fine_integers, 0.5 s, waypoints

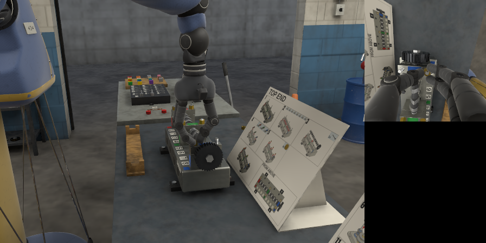R 690 -482 181, 1 0 -100, -100 -7 -1, 3, tips 0 -13 176, 15 12 178, -15 12 177. Base. Camera 561 -1335 513, 10 94 -31, 99 -11 -2
69003,-48220,18060,-22916,21419,-84,322,0,-1334,17623,1517,1248,17750,-1517,1226,17749,0,0,0

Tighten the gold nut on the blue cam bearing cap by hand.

68757,-48547,18049,-10173,29648,-31,0,0,-727,17414,1517,954,17651,-1517,920,17626,0,-1,-4
